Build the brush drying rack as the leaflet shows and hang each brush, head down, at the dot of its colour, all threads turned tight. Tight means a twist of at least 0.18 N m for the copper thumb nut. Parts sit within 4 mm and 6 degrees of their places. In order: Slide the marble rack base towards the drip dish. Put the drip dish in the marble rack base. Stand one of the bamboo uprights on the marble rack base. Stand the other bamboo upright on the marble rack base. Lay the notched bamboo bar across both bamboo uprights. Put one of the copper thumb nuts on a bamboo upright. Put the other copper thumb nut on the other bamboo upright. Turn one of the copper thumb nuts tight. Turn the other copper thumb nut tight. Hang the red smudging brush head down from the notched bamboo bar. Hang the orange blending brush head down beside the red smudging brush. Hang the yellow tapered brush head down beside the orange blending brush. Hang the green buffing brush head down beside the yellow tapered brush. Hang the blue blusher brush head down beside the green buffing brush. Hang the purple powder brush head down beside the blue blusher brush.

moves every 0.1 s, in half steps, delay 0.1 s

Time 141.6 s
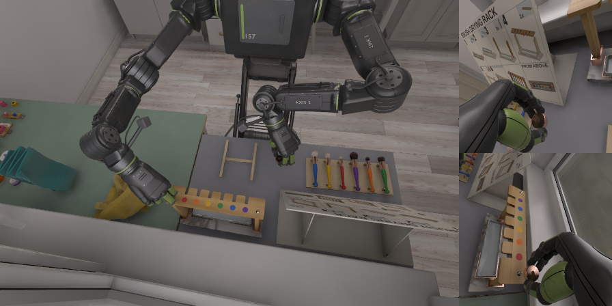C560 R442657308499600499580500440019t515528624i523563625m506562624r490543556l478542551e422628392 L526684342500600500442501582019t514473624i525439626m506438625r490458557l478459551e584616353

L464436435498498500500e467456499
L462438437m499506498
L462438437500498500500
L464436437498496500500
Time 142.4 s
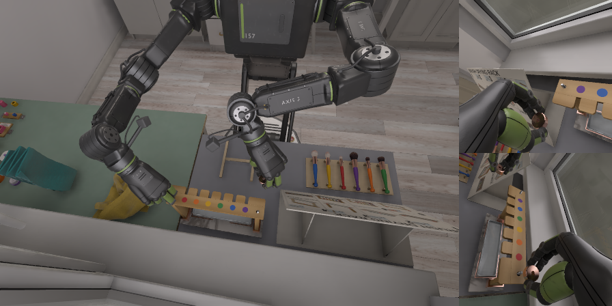C560 R442656308499600499580500440019t515528624i523563625m506562624r490543556l478542551e422628392 L510658314501600499440501580019t514473624i525439626m506439625r490457556l478458551e569601353

L486496437t504484496i497511496m500504498
Rm500496499 L491502443
L495504456
L497502470
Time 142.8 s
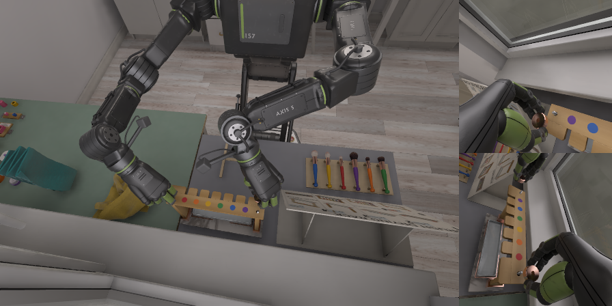C560 R442657308499600499580500440019t515528624i523563625m506562625r490543556l478542551e422628392 L506657300500600499439500579019t515473624i524439626m506439625r490457556l478458551e560601354

R503496504 L500500486
hold
hold
L502498502
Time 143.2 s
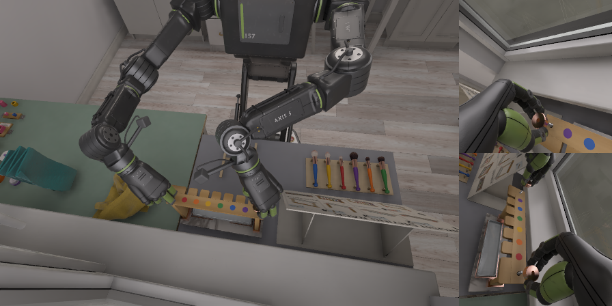C560 R442656308499600499580500440019t515528624i523563625m506562625r490543556l478542551e422628392 L505657295500600499439501579019t515473624i524439626m506439625r490457556l478458551e558602355

L502498502
hold
R507500503500498500500 L501504504t502484496m500503499
R509504505500498498500 L501508504
R511512504 L501514504500502500500
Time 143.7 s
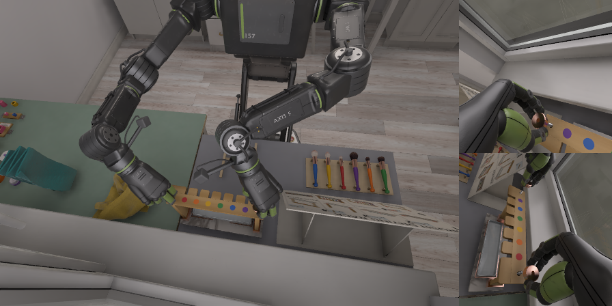C560 R442657308499600499580500441019t515528624i523563625m506562625r490543556l478542551e422628392 L505658295500600499439501579019t515473624i524439626m506439625r490457556l478458551e557603355

R509514505500498498500 L501518504
R507516505 L501518504
R505514503 L501516504
R504510501 L503512504
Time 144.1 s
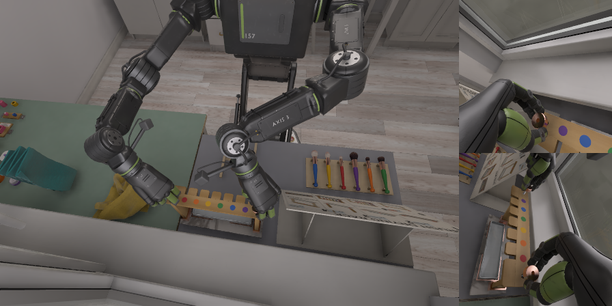C560 R444660308501600499581499442019t515528624i523563625m506562625r490543556l478542551e422630393 L505662296500600499440501580019t515473624i524439626m506439625r490457556l478458551e557605355

R504506501 L502508502
R503504504 L502506502
R503502504 L503506504502500500500
hold
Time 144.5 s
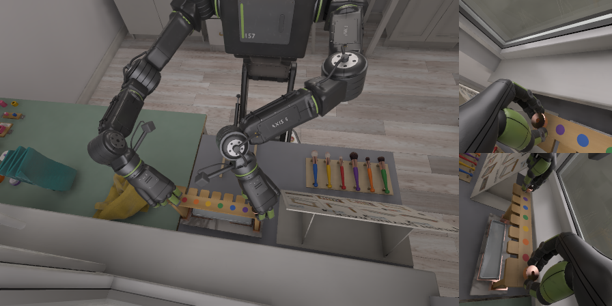C560 R444662308501600499581499442019t515528624i523563625m506563625r490543556l478542551e423631393 L505663296500600499440501580019t514473624i524439626m506439625r490457556l478458551e557606355

hold
hold
hold
R504496501
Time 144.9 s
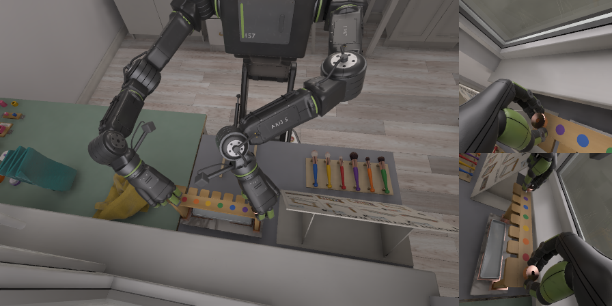C560 R444663308501600499581499442019t515528624i523563625m506563625r490543556l478542551e423631393 L504664296500600499440501580019t514473624i524440626m506439625r490457556l478458551e556606355

R506496501
Rt500513497
hold
R502498502 Lt504485496i498512496m500503500
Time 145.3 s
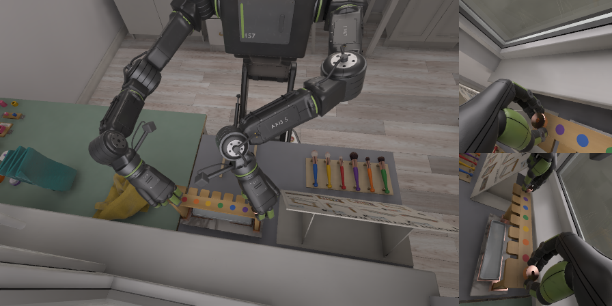C560 R444663308501600499581499442019t515528624i523563625m506563625r490543556l478542551e423631393 L504664296500600499440501580019t514473624i524440626m506439625r490457556l478458551e556606355

hold
L504500501
L504496501
L505486503
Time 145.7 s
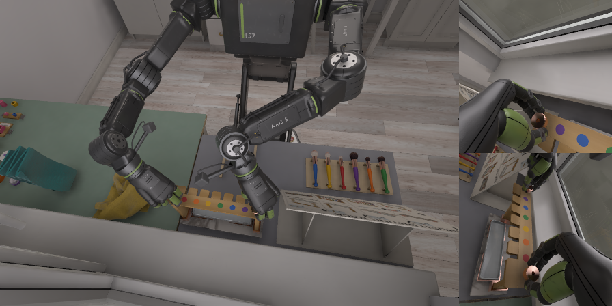C560 R444663308501600499581499442019t514528624i523563625m506563625r490543556l478542551e423631393 L505663296500600499440501580019t515473624i525440626m506439625r490457556l478458551e556606355

Rt503513496m500495498 L503474504
L502472502
L503480504
L503488504
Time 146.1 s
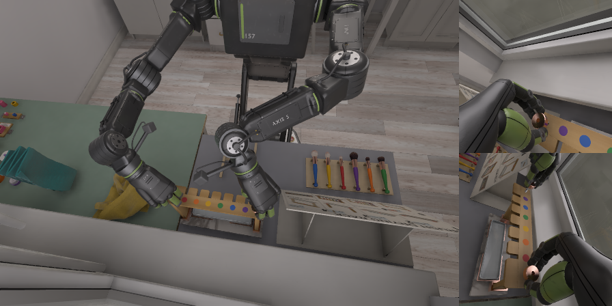C560 R444663308501600499581499442019t515528624i523563625m506562625r490543556l478542551e423631393 L505660296500600500440500580019t515473624i525439626m506439626r490457556l478458551e557604355

hold
hold
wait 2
L505496503
L507496503
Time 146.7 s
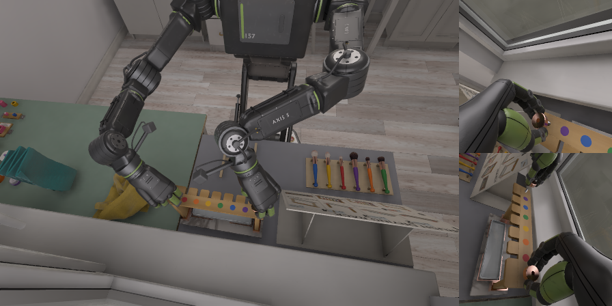C560 R444663308501600499581499442019t515528624i523563625m506562625r490543556l478542551e423631393 L505659296500600500440500580019t515473624i525439626m506439626r490457556l478458551e557604355

hold
hold
hold
L503502504
L503508504
